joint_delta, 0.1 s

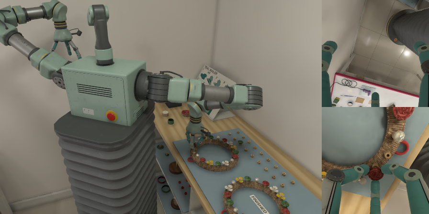R joints 73 68 -114 132 -146 78 113, 294 -314 890, 0 0 -100, -47 89 0, 27, tips 0 -22 146, 18 11 146, -19 11 146. L joints 16 123 9 122 -87 115 -97, 264 399 1318, 0 0 -100, 0 -100 0, 142, tips 0 82 147, 71 -41 147, -71 -41 147. Torso joints 489. Base. Camera -695 -488 1657, 83 30 -48, 34 -94 -1

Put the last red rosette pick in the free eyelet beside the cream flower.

R490497500491495491503485t500504498i494496497m507497498 B500500500
